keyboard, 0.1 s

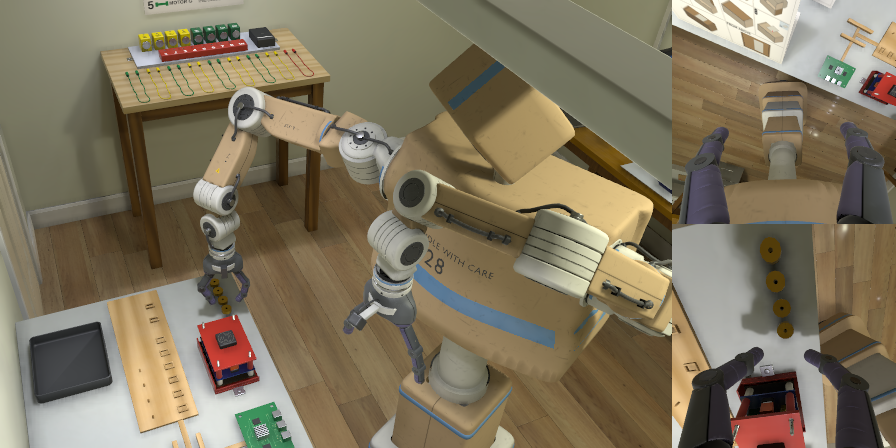R -209 1210 1207, 0 100 0, 98 0 20, 47, tips 0 -32 146, 0 32 147. L 121 862 752, 0 100 0, -75 0 67, 126, tips 0 75 146, 0 -74 147. Base. Camera 2095, 3 62 78, 100 -5 0

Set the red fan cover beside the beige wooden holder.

R> d2 r18 s11 e9
